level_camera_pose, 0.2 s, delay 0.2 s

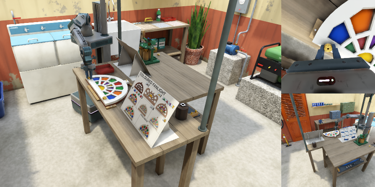R -403 815 1546, -1 100 0, 92 1 -38, 25. Base. Camera 870, 1 53 85, 100 -3 0
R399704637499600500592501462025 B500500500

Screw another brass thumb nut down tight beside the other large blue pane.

R399704637499600500576501435016
